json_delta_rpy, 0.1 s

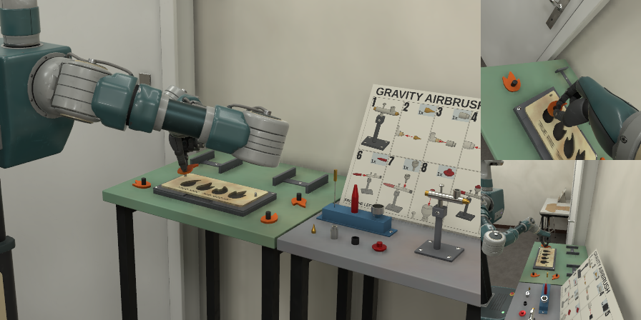R 471 -32 72, 16 1 -99, 84 53 15, 1, tips 15 34 124, 16 56 125, 7 45 63, -10 41 57, -22 41 51. Base. Camera -880 -1312 683, 74 60 -31, 63 -78 0

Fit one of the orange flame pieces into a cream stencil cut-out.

{"arm": {"position": {"x": -0.6, "y": -2.1, "z": -6.7}, "rotation": {"roll": -0.2, "pitch": 0.0, "yaw": 0.6}, "grip": 0.00}}
